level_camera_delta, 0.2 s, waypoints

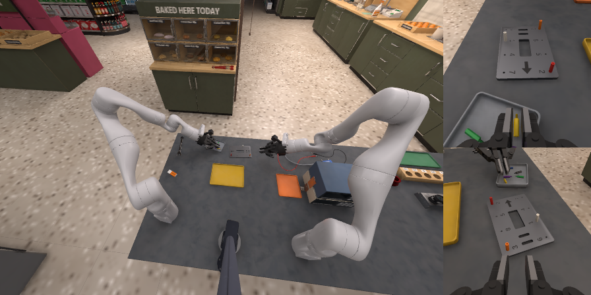R 261 732 562, -77 57 29, 36 0 93, 17. L -36 772 633, 80 60 -3, -4 0 -100, 8. Camera 820, 0 78 62, 100 0 0

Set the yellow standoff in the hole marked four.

R500500501 L500515501499499500501
